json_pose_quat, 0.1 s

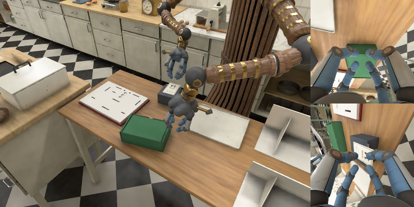R 465 147 131, 44 60 -67, -86 7 -50, 38, tips 0 -29 179, 28 0 179, 0 29 179, -29 0 179. L 587 571 143, 21 -12 -97, -23 96 -17, 35, tips 0 27 179, 27 0 178, 0 -27 178, -27 0 179. Base. Camera 821 1230 863, -16 -75 -65, -97 23 -3
{"right": {"position": [0.465, 0.147, 0.131], "rotation": [0.403, -0.681, 0.610, 0.040], "gripper": 0.038, "thumb": [0.000, -0.029, 0.179], "index": [0.028, 0.000, 0.179], "middle": [0.000, 0.029, 0.179], "ring": [-0.029, 0.000, 0.179]}, "left": {"position": [0.587, 0.571, 0.143], "rotation": [0.097, -0.122, 0.985, -0.073], "gripper": 0.035, "thumb": [0.000, 0.027, 0.179], "index": [0.027, 0.000, 0.178], "middle": [0.000, -0.027, 0.178], "ring": [-0.027, 0.000, 0.179]}, "base": [0.000, 0.000, 0.000]}

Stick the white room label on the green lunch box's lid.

{"right": {"position": [0.439, 0.135, 0.118], "rotation": [0.419, -0.670, 0.613, 0.021], "thumb": [0.000, -0.029, 0.178]}, "left": {"position": [0.587, 0.570, 0.144], "middle": [0.000, -0.027, 0.179], "ring": [-0.028, 0.000, 0.179]}, "base": [0.000, 0.000, -0.001]}
